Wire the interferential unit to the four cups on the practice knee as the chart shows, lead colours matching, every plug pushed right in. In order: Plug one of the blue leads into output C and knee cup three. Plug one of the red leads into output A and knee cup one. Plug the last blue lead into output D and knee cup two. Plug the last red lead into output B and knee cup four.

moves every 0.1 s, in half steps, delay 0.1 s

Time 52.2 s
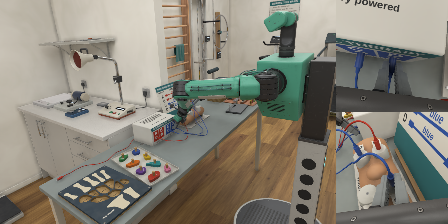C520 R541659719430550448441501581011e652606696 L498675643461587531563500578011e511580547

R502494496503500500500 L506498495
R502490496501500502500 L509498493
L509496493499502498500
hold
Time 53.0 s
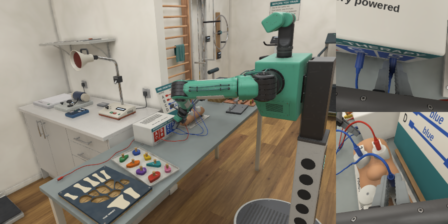C520 R541658719430550449441500581022e656605698 L498675643461587531563500578017e510579546

L497498500e504498512
hold
hold
hold
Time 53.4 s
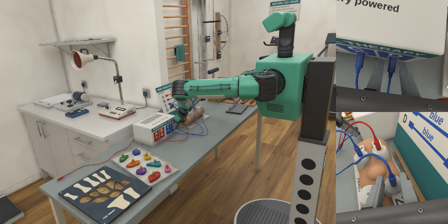C520 R542658719429549449441500581028e655605697 L498675643461587531563500578028e511579547

hold
hold
R511488504503498495500 L508484491501494502500
R521476511510498490500 L513466485501488502500
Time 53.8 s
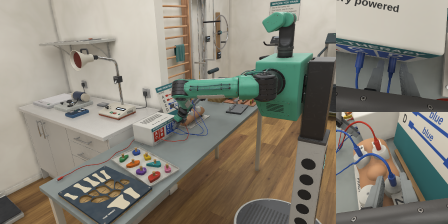C520 R542658719430550449441500581028e656605697 L498675643461587531563500578028e510579547

R531462514516498482500 L513448477500476500500
R535456508522498476500 L510438474500466500500
R526450497526498472500 L505432473500462500500
R516450485526498472500e500460510 L495432474500462500500e501462502
